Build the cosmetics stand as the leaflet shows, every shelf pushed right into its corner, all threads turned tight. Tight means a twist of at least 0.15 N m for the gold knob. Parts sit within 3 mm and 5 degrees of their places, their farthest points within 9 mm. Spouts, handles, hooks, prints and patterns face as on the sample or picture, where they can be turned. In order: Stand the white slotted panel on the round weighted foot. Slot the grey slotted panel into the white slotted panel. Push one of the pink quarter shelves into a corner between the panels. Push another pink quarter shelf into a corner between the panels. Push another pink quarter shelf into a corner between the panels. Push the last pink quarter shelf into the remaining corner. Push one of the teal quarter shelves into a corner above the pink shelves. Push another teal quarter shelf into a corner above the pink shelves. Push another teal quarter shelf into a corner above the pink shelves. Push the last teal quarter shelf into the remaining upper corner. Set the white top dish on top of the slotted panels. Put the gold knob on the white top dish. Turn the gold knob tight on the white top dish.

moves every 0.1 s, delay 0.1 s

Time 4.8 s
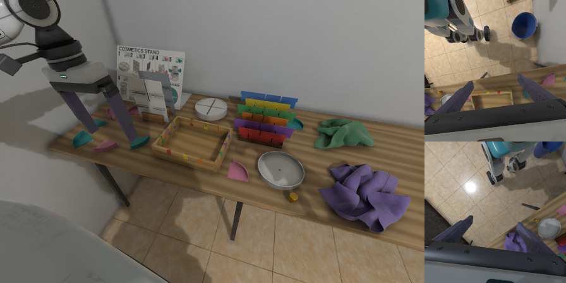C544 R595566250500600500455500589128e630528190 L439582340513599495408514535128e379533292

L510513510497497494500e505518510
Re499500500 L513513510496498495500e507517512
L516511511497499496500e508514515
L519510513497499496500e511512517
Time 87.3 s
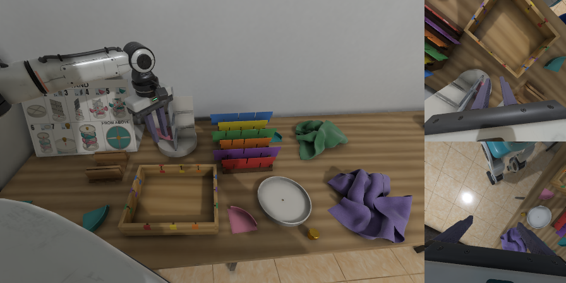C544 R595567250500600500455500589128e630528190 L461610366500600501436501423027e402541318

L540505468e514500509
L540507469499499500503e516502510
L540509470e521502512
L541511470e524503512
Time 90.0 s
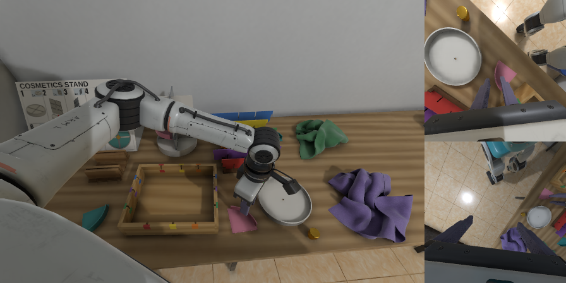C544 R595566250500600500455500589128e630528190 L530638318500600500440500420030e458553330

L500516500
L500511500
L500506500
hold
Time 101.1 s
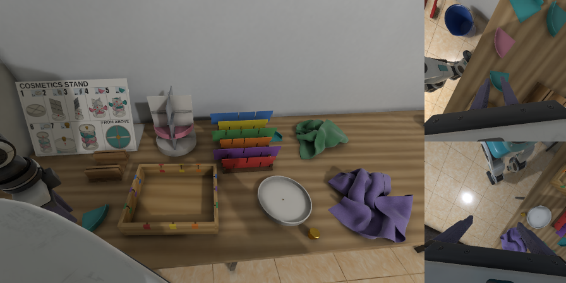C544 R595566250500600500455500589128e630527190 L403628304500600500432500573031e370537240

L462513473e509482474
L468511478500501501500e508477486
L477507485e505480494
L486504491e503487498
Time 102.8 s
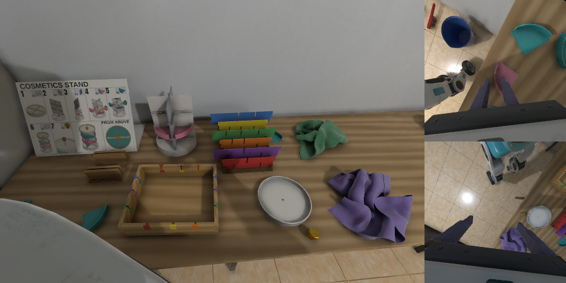C544 R595566250500600500455500589128e630527190 L382644290500600500434500575031e373524237

hold
L500500500500500500469
hold
hold
hold
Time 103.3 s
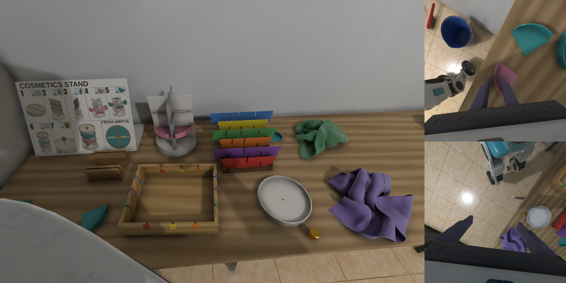C544 R595566250500600500455500589128e630527190 L382644290500600500434500575031e373523237

hold
hold
hold
hold
L500496500
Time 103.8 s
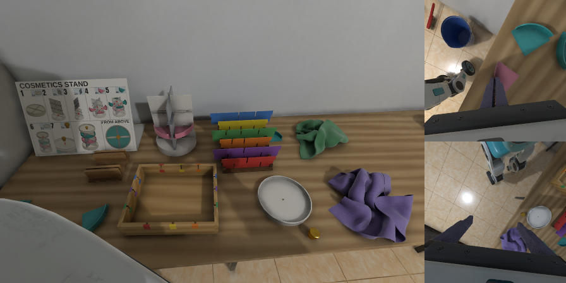C544 R595566250500600500455500589128e630527190 L382644290500600500434500575004e373523237

L500491500
L500482499
L500474500
L500467500e509486484
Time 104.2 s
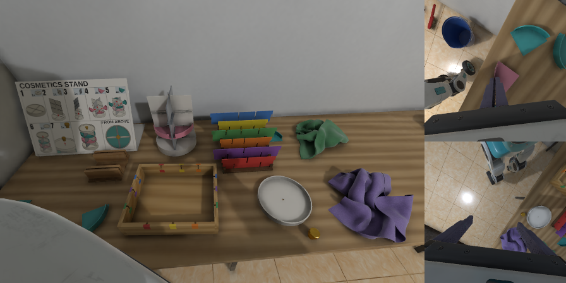C544 R595566250500600500455500589128e630527190 L382640290500600500434500575004e374521235

L501463500e511485481
L500465500e510487484
L500472500e509487489
L500481500e509478502
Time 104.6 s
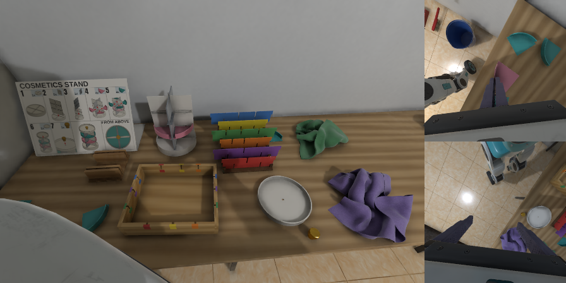C544 R595566250500600500455500589128e630527190 L382624290500600500434500575004e378515228

L500489500e508472512
L500495501e505481510
Le502494504
hold
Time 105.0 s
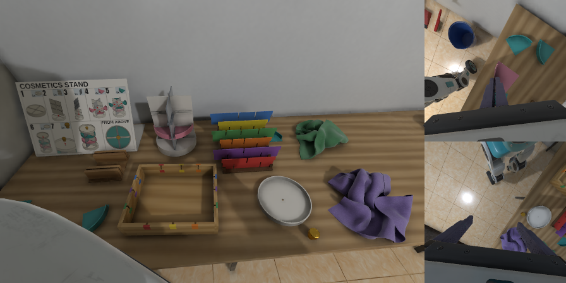C544 R594566250500600500455500589128e630527190 L382619290500600500434500575004e381505230

hold
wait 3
L499500500
hold
hold
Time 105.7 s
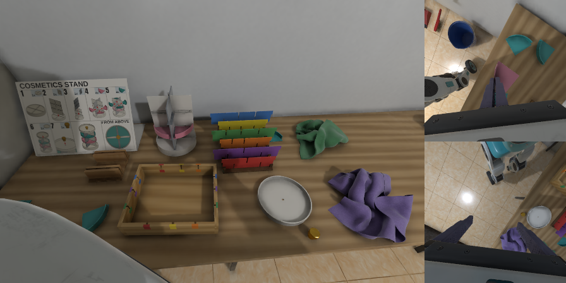C544 R595566250500600500455500589128e630527190 L382619290500600500434500575004e382505230

hold
B500500497
B501500489
B502500477
B503500464
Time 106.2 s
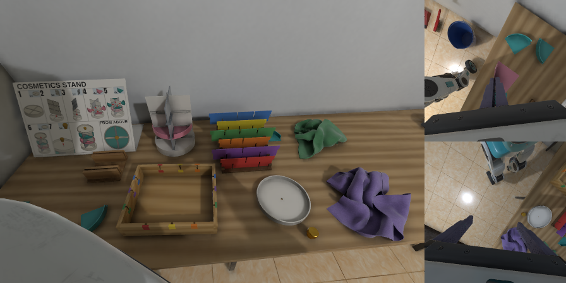C544 R595566250500600500455500589128e630527190 L382619290500600500434500575004e382505230

B503500453
R501500499 L501500501 B504500444
B505500437
B506499432
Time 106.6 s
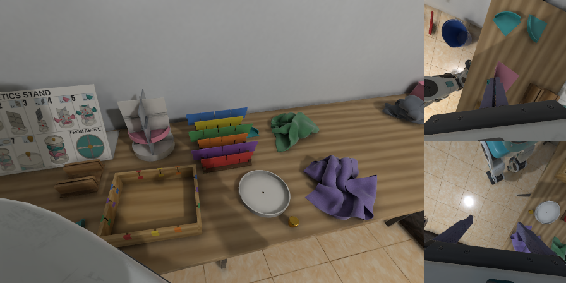C544 R595566250500600500455500589128e630527190 L382619290500600500434500575004e382505230

B506499428
B505500425
B505500425
L500500500 B505500428
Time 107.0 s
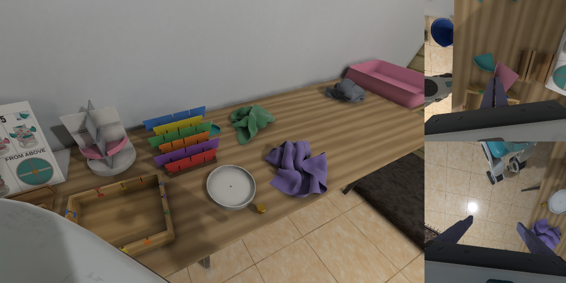C544 R595566249500600500455500589128e629527189 L382619290500600500434500575004e381505231

B505499433
B505499439
B504500447
B503500457
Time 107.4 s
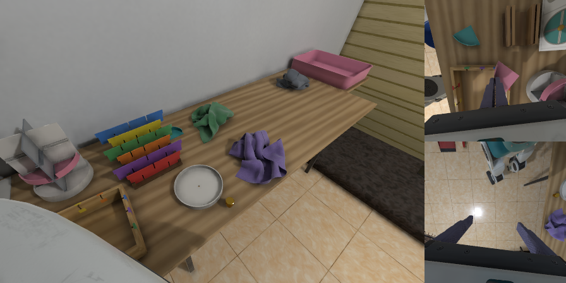C544 R595566249500600500455500589128e630527189 L382619290500600500434500575004e381505231

L499500499 B503500468
B502500479
R500500501
R499500501 L499500499
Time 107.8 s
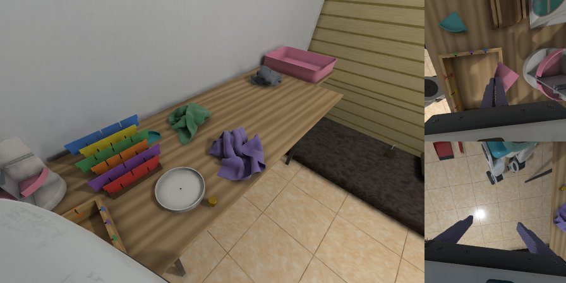C544 R595566249500600500455500589128e630527189 L382618290500600500434500575004e381505230

hold
hold
hold
L502498505
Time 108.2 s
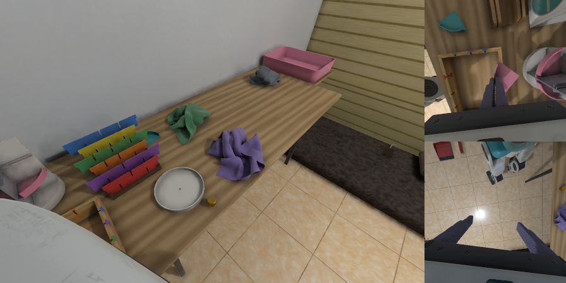C544 R595566250500600500455500589128e630527190 L382618290500600500434500575004e382505230

L504497511
L507494520
L510491529
L514488537500497500500
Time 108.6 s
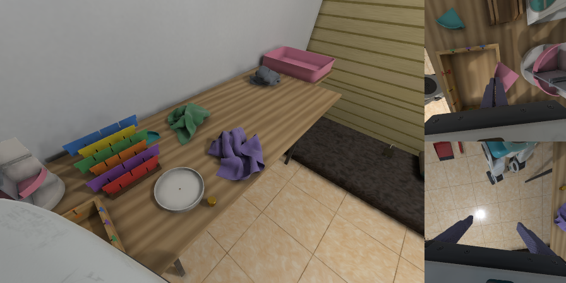C544 R595566250500600500455500589128e630527190 L384616296500600500434500575004e379506237

L516487543500493500500
L517486546500485500500
L516486546501477500500
L516486546501472500500
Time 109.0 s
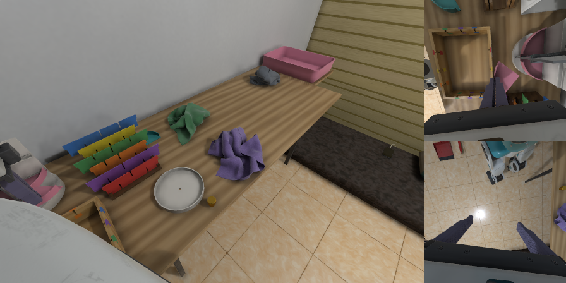C544 R595566250500600500455500589128e630527190 L391611313500600499425500566004e377507249

L516486545501470499500e496514537
L514486546501470500500e497517537
L511486546501470500500
L503487547500469500500
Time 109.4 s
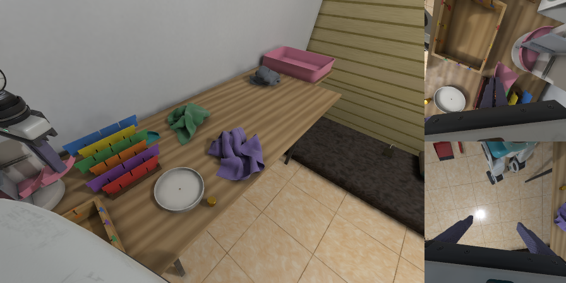C544 R595566250500600500455500589128e630527190 L397605333500600500404500527004e375513266

L494488547500469500500
L483490544501470500500
L472491539501470501500
L463493532501469501500
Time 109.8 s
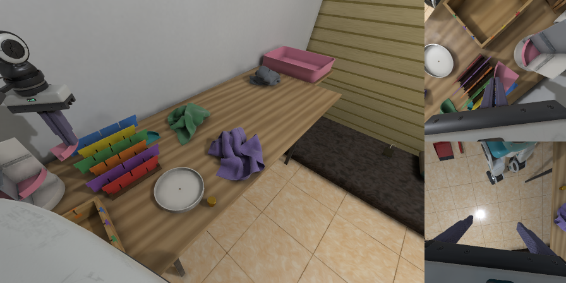C544 R595566250500600500455500589128e630527190 L395599353501600499402500481004e376523281

L457497526501469501500
L453500520501470501500
L452504515501470501500
L452510509501470502500
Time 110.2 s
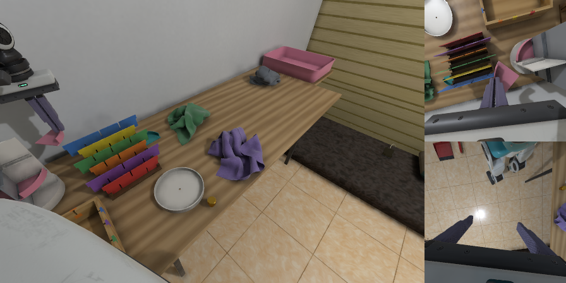C544 R595566250500600500455500589128e630527190 L378598365501600499422501438004e379534291

L454518503500470502500
L459526495500470502500
L466531488501470502500
L475529485501474502500
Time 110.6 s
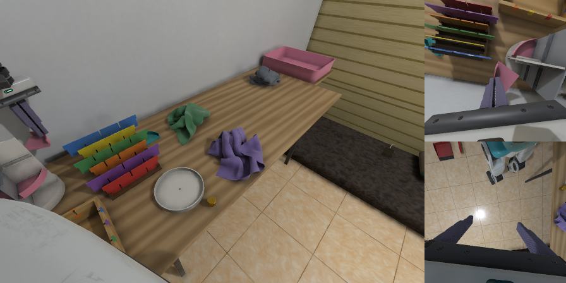C544 R595566250500600500455500589128e630527190 L359606366501600499458500409004e381542295

L485525485501479500500
L492519488500485500500
L495511492500491500500
L498505496500496500500
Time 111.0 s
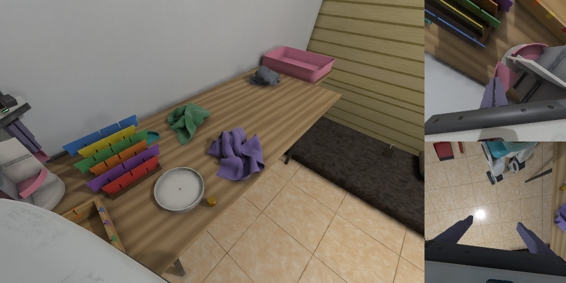C544 R595566250500600500455500589128e630527190 L351618360500600500491500400004e379536292

hold
hold
hold
hold
L502501494499500500500
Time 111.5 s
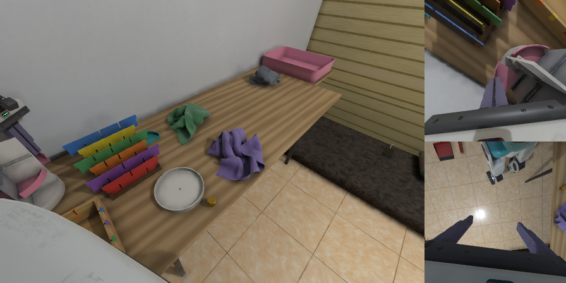C544 R595566250500600500455500589128e630527190 L351619359500600500494500400004e379535291

L503502487
L501501487
L500501491
L500503495502501499500
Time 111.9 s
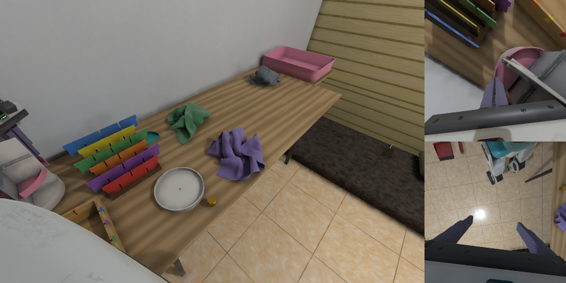C544 R595566250500600500455500589128e630527190 L351620355500600499494499400004e378530289

L500504497505500499500
L500502497
L500501497501500500500
L500502497
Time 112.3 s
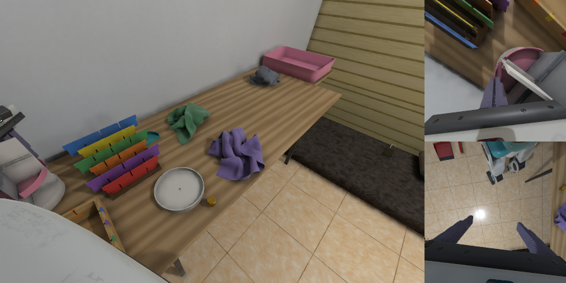C544 R595566250500600500455500589128e630527190 L351621353501600504494504400004e377526286

L500502495501500500500
L500502494
L500502492501500500500
L499503490
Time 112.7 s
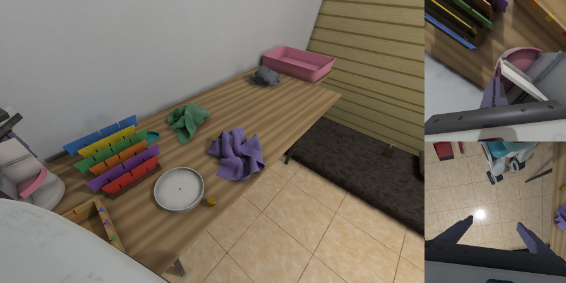C544 R595566250500600500455500589128e630527190 L351620352501600507494507400004e377522283

L499504490
L499504491
L499504494
L499504498497500500500
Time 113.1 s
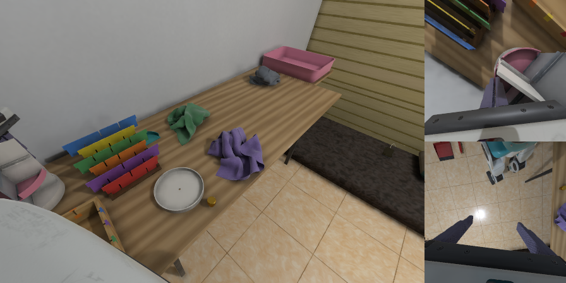C544 R595566250500600500455500589128e629527190 L351620351501600508494508401004e377521282

L500504502495500500500
L500502503494500500500
L500500502494500500500
L499500502496500500500
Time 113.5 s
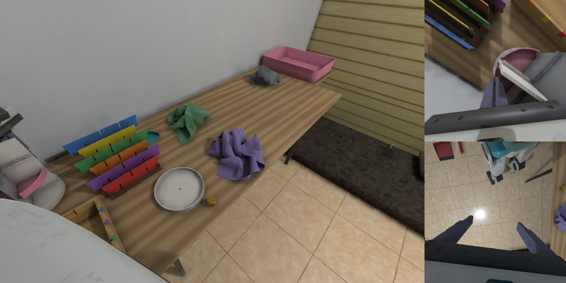C544 R595566250500600500455500589128e630527190 L351620351501600502494502400004e378525286

hold
hold
L500500502501500501518
hold
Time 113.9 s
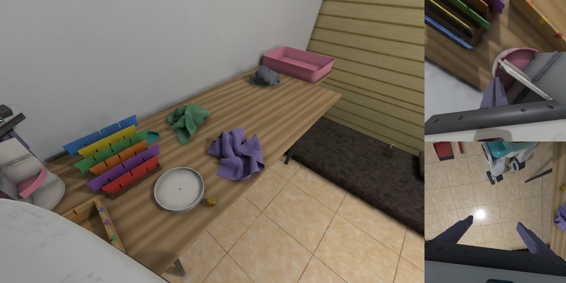C544 R595566250500600500455500589128e630527190 L351620352501600498494498400004e378528288

L500499502
hold
hold
hold
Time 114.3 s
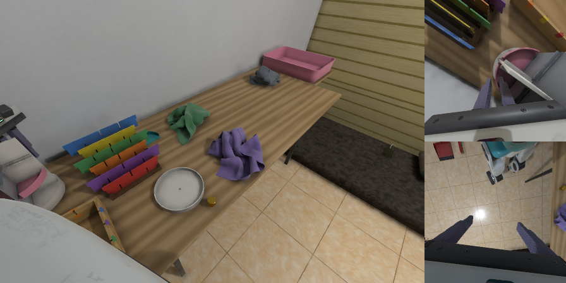C544 R595566250500600500455500589128e630527190 L351620352500600499494499400022e378527287

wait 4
L500495500
L500489500500502500500
L504480502500505500500
L509473506500507500500
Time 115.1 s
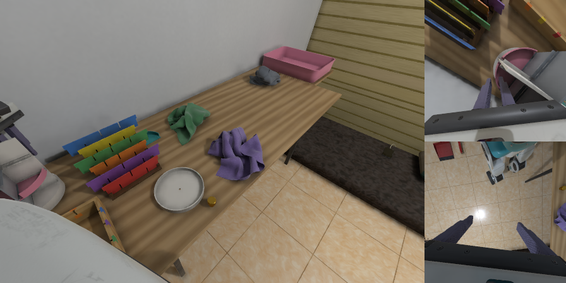C544 R595566250500600500455500589128e630527190 L352617352500600499492499400022e378526287

L517468512500509500500
L525467515500511499500
L532468512500512500500
L538471507500513500500
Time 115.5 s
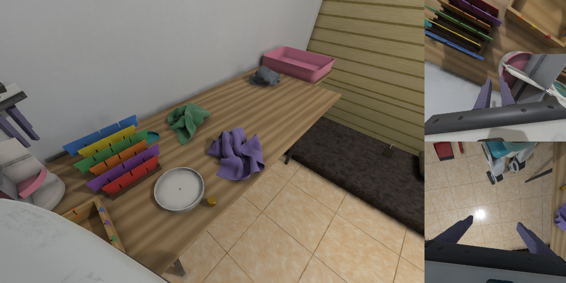C544 R595566250500600500455500589128e630527190 L360603357500600499477499403022e378523286

L541474499500513500500e503481493
L543478492500513499500e503478489
L544481488500513499500
L544483486500512499500
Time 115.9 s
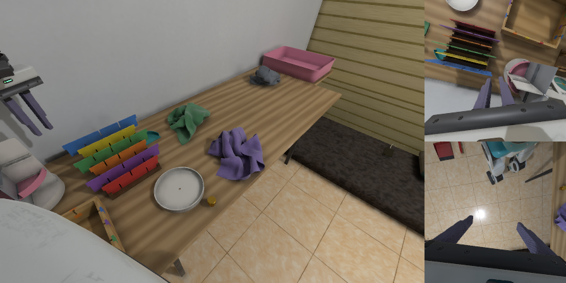C544 R595566250500600500455500589128e630527190 L379591356499600499458499409022e379514283

L544485485499512499500
L543487484499512499500
L538490484500511499500
L531492486500509499500
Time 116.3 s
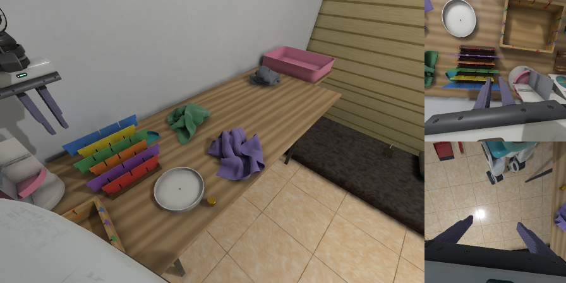C544 R595566250500600500455500589128e630527190 L399584348499600499440499420022e380507277

L521495490499506499500
L512498494499504499500
L505500497
hold
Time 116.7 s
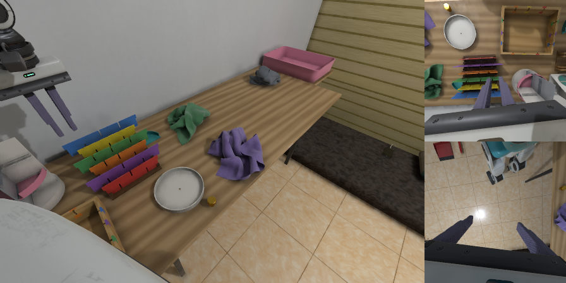C544 R595566250500600500455500589128e630527190 L406583345499600499435499424022e380506276

hold
hold
B500500503
B499500511
L500500500 B498500522
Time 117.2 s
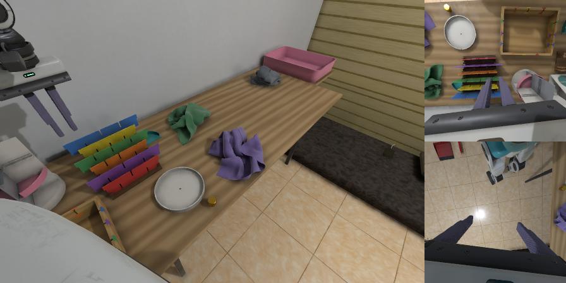C544 R595566250500600500455500589128e629527189 L406583345499600499435499424022e380506276

B498500533
R499500501 L499500499 B497500543
B497500553
B496500561
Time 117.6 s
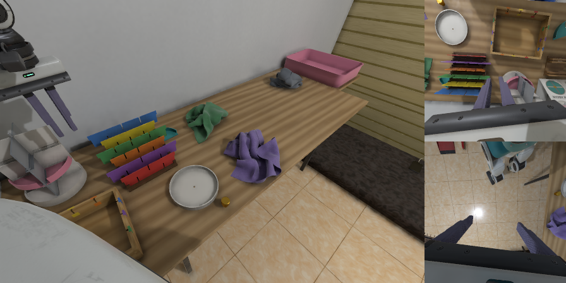C544 R594566250500600500455500589128e629527187 L406583345500600499435499424022e381506278

L499500500 B495500567
B495499572
B495499575
B495500576
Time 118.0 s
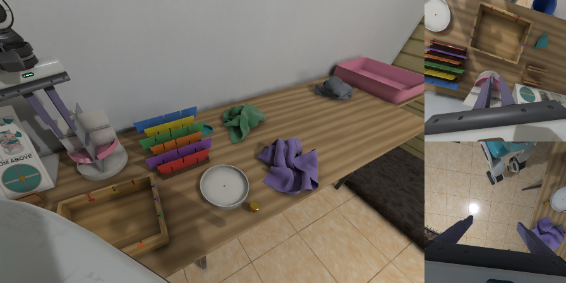C544 R594566250500600500455500589128e629527187 L405583345500600499435499424022e382506279

B495500575
B495500573
R500500500 L500500499 B496499570
B496499565
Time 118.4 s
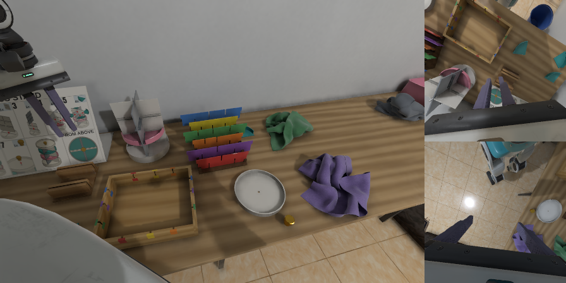C544 R594566250500600500455500589128e629527187 L405583345500600499435499424022e382506278

B496500557
B497500548
L500500501 B498500539
R501500500 B498500528
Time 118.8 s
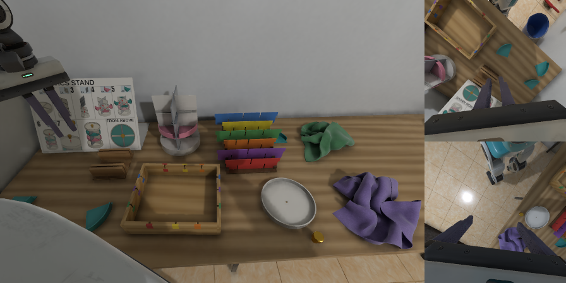C544 R594566250500600500455500589128e630527189 L406583344500600499435499424022e381506277

R501500499 L501500500 B499500517
L502500500
hold
hold
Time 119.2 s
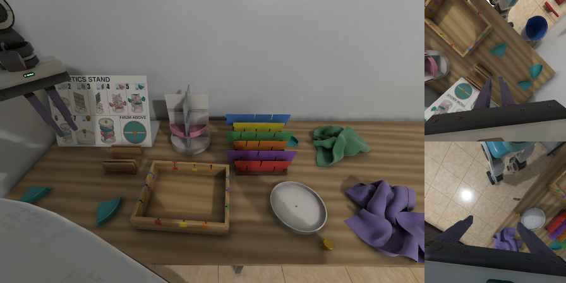C544 R595566250500600500455500589128e630527190 L406583345500600499435499424022e380506275

L499500500
hold
hold
hold
L496503499500497500500
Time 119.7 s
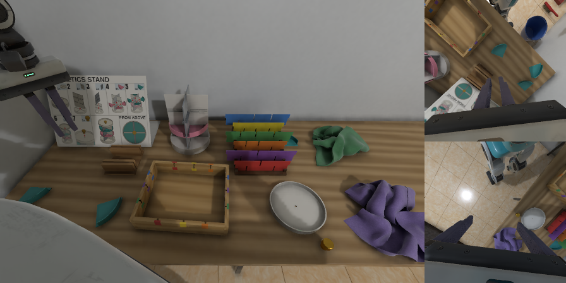C544 R595566250500600500455500589128e630527190 L406583345500600499435499424022e380507276

L491508497500494500503
L484514495500488500500
L478521494500483500505
L470527492501478500500
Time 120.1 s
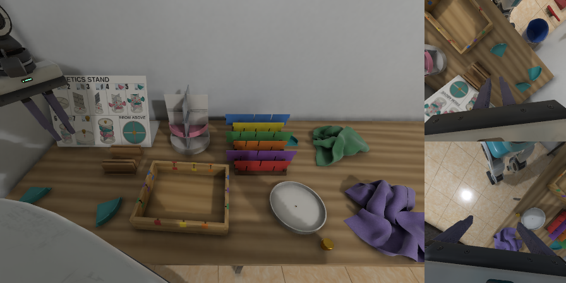C544 R594566250500600500455500589128e630527190 L402587344500600499443499418025e380506274

L465531490501474500500
L463533489500473500500
L463534490500473501503
L463534490500473501500
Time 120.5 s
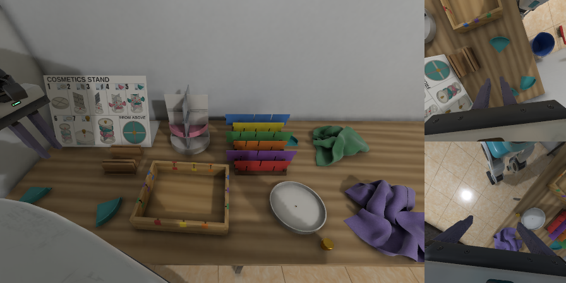C544 R595566250500600500455500589128e630527190 L387600340501600499477499403027e379506270

L463533489500473501500
L464533489501472501500
L463534489501472501500
L463534490500473500500
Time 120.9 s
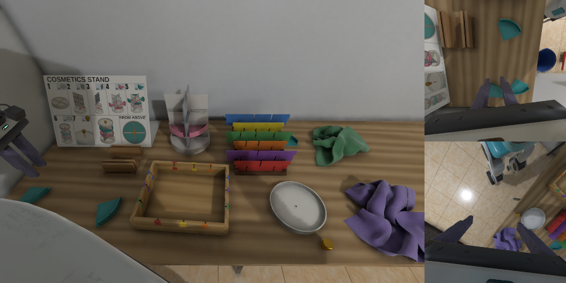C544 R595566250500600500455500589128e630527190 L371615335500600499520499402030e378509271

L464532490500474500500
L469528491500477501500
L474523492500481501500
L482516495500487501500
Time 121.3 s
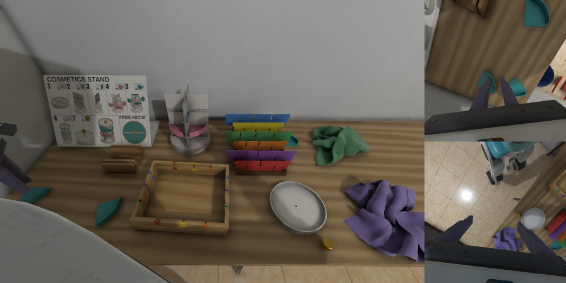C544 R595566250500600500455500589128e630527190 L354631330501600499559499419030e376518276

L489510497501492501500
hold
L499501500500499501500
hold
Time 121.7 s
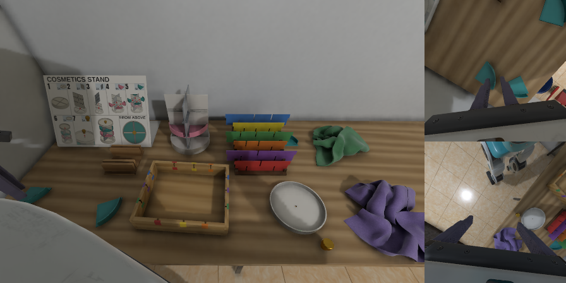C544 R595566250500600500455500589128e630527190 L350635329500600500567500426030e376519277

L500500500
hold
hold
L501503501
L502507501
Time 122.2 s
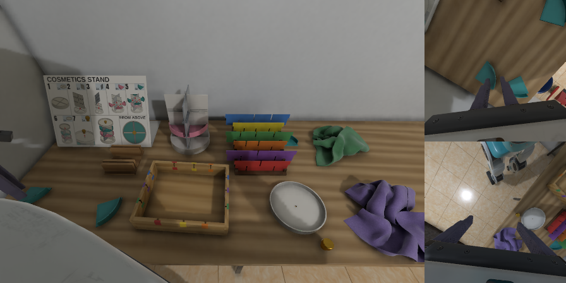C544 R594566250500600500455500589128e630527190 L350635329500600500568500426030e376519277

L501514501
L500518500500501500500
L500517501
L500514500
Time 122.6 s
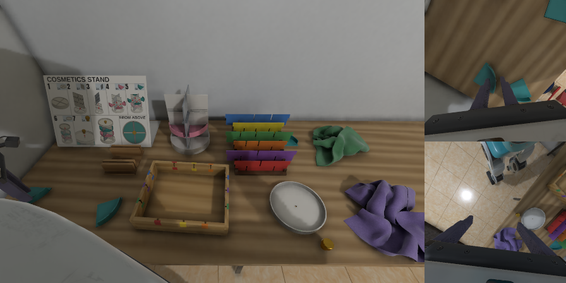C544 R594566250500600500455500589128e630527190 L350641329500600500567500426030e376522279

L500511500
L500508500
L500505500
hold
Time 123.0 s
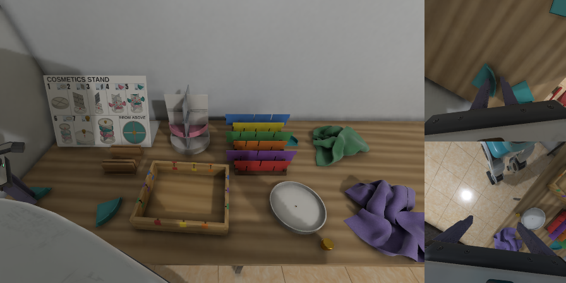C544 R594566250500600500455500589128e630527190 L350645329500600500567500426030e375526281

hold
L500499500500500500470
hold
hold
hold
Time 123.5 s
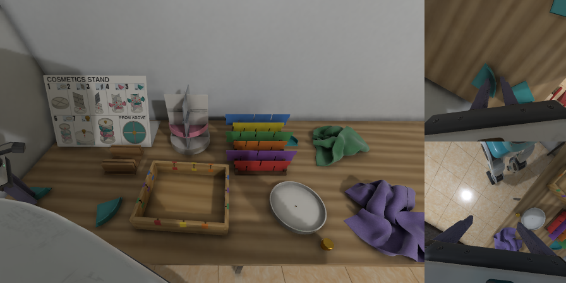C544 R595566250500600500455500589128e630527190 L350645329500600500567500426030e375526281

hold
hold
hold
hold
L500495500500501500500
